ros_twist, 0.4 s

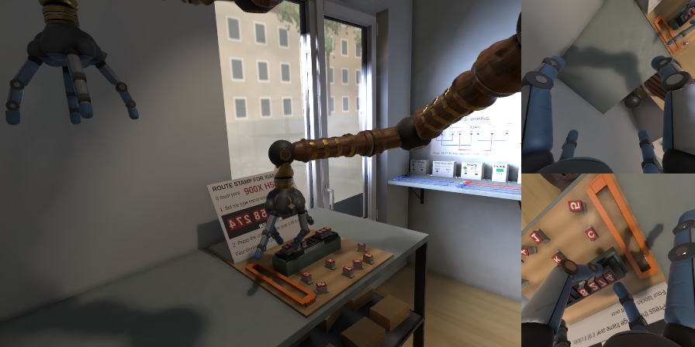R 640 -138 110, 0 0 -100, 98 18 0, 35, tips 0 -27 179, 143 0 161, 0 28 179, -145 0 158. L 763 340 534, 0 0 -100, 0 -100 0, 195, tips 0 110 179, 110 0 179, 0 -110 179, -110 0 179. Base. Camera 43 412 483, 78 -60 -18, -62 -78 -8

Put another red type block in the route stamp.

right_twist: {linear: {x: -0.187, y: 0.024, z: -0.025}, angular: {x: -0.16, y: -0.07, z: 0.87}}
right_gripper: {position: 0.036}
right_thumb: {thumb_x: 0.000, thumb_y: 0.000, thumb_z: 0.000}
right_index: {index_x: 0.000, index_y: 0.000, index_z: 0.000}
right_middle: {middle_x: 0.000, middle_y: 0.000, middle_z: 0.000}
right_ring: {ring_x: 0.000, ring_y: 0.000, ring_z: 0.000}
left_twist: {linear: {x: 0.000, y: 0.000, z: 0.000}, angular: {x: 0.00, y: 0.00, z: 0.00}}
left_gripper: {position: 0.195}
left_thumb: {thumb_x: 0.000, thumb_y: 0.000, thumb_z: 0.000}
left_index: {index_x: 0.000, index_y: 0.000, index_z: 0.000}
left_middle: {middle_x: 0.000, middle_y: 0.000, middle_z: 0.000}
left_ring: {ring_x: 0.000, ring_y: 0.000, ring_z: 0.000}
cmd_vel: {linear: {x: 0.000, y: 0.000}, angular: {z: 0.000}}
